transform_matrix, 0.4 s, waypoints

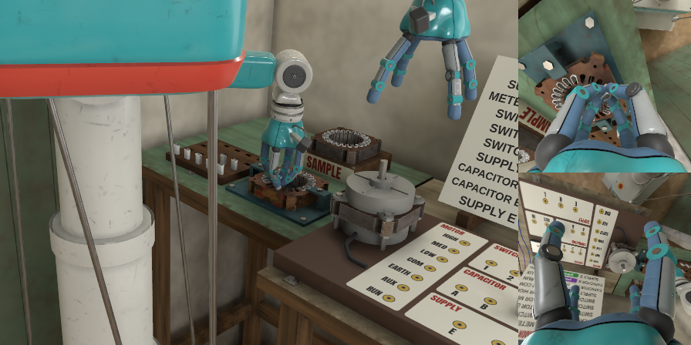R 418 -7 322, 0 0 -100, 0 100 0, 126, tips 0 -73 123, 72 0 123, 0 72 123, -72 0 123. L 345 320 57, -3 2 -100, -66 -75 0, 7, tips 0 11 122, 6 0 122, 0 -10 122, -8 0 123. Base. Camera -24 -689 534, 28 87 -40, 96 -28 6
right matrix: -1.000 0.002 -0.001 0.418 0.002 1.000 0.001 -0.007 0.001 0.001 -1.000 0.322; gripper: 0.126; thumb: 0.000 -0.073 0.123; index: 0.072 0.000 0.123; middle: 0.000 0.072 0.123; ring: -0.072 0.000 0.123
left matrix: 0.752 -0.658 -0.027 0.345 -0.658 -0.753 0.017 0.320 -0.032 0.005 -0.999 0.057; gripper: 0.007; thumb: 0.000 0.011 0.122; index: 0.006 0.000 0.122; middle: 0.000 -0.010 0.122; ring: -0.008 0.000 0.123
base: 0.000 0.000 0.000

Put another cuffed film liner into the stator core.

right matrix: -1.000 0.001 -0.001 0.418 0.001 1.000 0.000 -0.006 0.001 0.000 -1.000 0.322
left matrix: 0.752 -0.658 -0.035 0.343 -0.658 -0.753 0.017 0.321 -0.038 0.010 -0.999 0.045; gripper: 0.000; thumb: 0.000 -0.009 0.108; index: -0.018 0.000 0.103; middle: 0.001 0.021 0.098; ring: 0.022 0.001 0.098
